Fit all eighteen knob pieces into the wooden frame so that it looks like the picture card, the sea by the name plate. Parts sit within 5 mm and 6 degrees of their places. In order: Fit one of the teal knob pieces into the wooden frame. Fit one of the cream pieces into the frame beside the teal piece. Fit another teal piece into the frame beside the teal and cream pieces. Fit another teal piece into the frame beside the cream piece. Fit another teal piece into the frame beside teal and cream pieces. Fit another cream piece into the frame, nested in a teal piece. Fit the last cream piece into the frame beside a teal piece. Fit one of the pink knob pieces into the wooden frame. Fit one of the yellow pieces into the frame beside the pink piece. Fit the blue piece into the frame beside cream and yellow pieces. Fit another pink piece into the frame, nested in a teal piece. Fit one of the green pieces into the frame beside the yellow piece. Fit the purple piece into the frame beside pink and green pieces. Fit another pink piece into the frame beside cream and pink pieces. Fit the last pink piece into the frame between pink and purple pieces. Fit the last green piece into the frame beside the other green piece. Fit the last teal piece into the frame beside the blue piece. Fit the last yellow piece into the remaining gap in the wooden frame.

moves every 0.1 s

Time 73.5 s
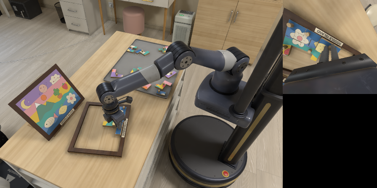C546 R473698388513599499566491425010e540619423

R501504500
R501503500
R501502500
hold
R500499500
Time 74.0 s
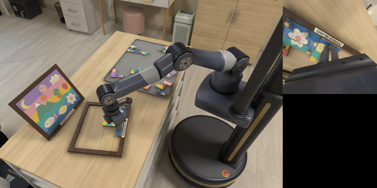C546 R472700388513599499566491426010e539620423

hold
R501499501500500504500
R501499501501500507500
R502499500501500509500
R502501500501500509500
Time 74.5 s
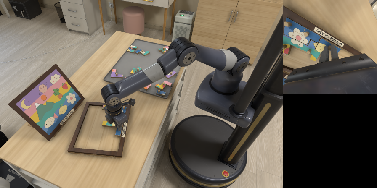C546 R473700387503600500567498426010e542614422

R502501501
R502502501
R501504501
R501504500
hold
